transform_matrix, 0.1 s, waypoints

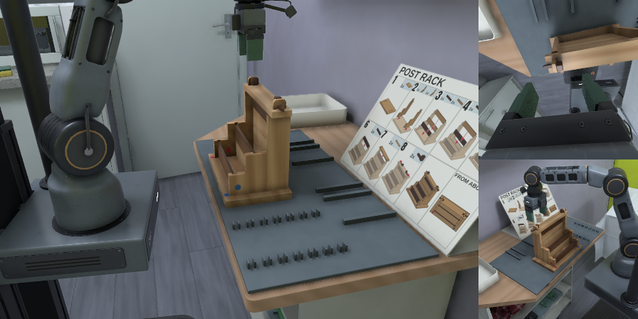R 439 257 304, 0 0 -100, 11 -99 0, 76. Base. Camera 307 -706 457, 9 90 -42, 99 -11 -2
matrix: 0.994 0.107 0.004 0.439 0.107 -0.994 0.004 0.257 0.004 -0.003 -1.000 0.304; gripper: 0.076
base: 0.000 0.000 0.000

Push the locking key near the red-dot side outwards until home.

matrix: 0.995 0.101 0.001 0.433 0.101 -0.995 0.000 0.255 0.001 0.000 -1.000 0.326; gripper: 0.080
base: 0.001 0.000 0.000
